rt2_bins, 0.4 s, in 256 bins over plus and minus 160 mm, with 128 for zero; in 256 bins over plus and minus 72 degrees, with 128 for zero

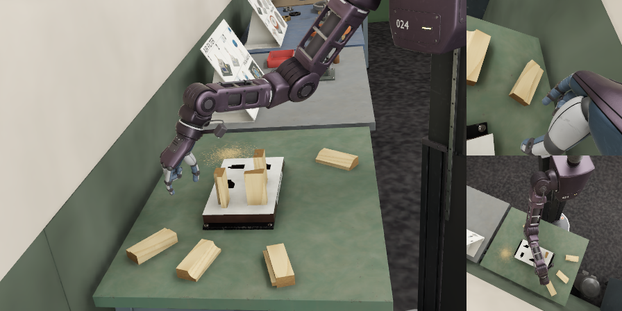R 557 -284 970, -11 -10 -99, 99 4 -11, 34, tips 13 7 105, 13 71 106, 6 37 63, -8 33 55, -18 33 50. Base. Camera 969 761 1565, -42 -80 -44, -85 51 -12

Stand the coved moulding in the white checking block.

0 144 176 96 135 137 60 184 128 133 128 128 123 128 128 128 127 128 128 128 128 128 128 128 128 128
